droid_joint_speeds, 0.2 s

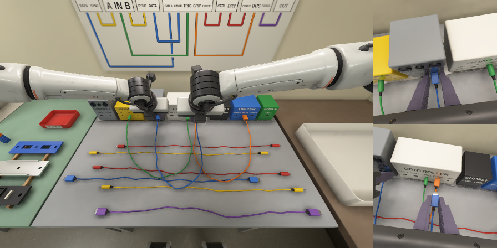R joints 102 19 -107 106 -114 73 -87, 526 -39 111, 50 0 -86, 0 -100 0, 17. L joints 98 28 -116 95 -116 58 -102, 599 130 51, 49 0 -87, -1 -100 0, 25. Torso joints 331. Base. Head 0 48. Camera 149 0 499, 67 0 -74, 0 -100 0

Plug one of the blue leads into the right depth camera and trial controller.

[0.00, 0.00, 0.00, 0.00, 0.00, 0.00, 0.00, 1.00, 0.04, 0.02, 0.02, 0.05, 0.03, 0.04, 0.00, 0.75, 0.000, 0.000, 0.000, 0.00, 0.00, 0.00]
